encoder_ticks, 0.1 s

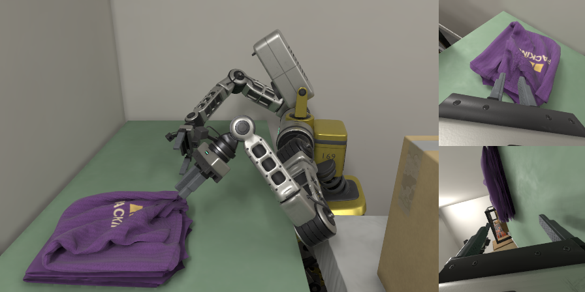R joints 120 0 -123 84 -136 -22 -16, 430 228 886, -1 94 -34, 1 -34 -94, 110. L joints 135 108 -85 123 -111 100 34, 314 540 955, 64 41 -65, 54 -84 0, 27. Torso joints 174. Base. Camera 61 1235 1371, 21 -90 -38, -98 -22 -2
3415,2049,650,3009,500,1794,1861,110,3583,3280,1079,3452,786,3188,2439,27,174,0,0,2048

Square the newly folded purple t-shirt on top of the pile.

3415,2049,650,3009,500,1793,1861,110,3582,3277,1079,3445,789,3188,2440,30,174,0,0,2048
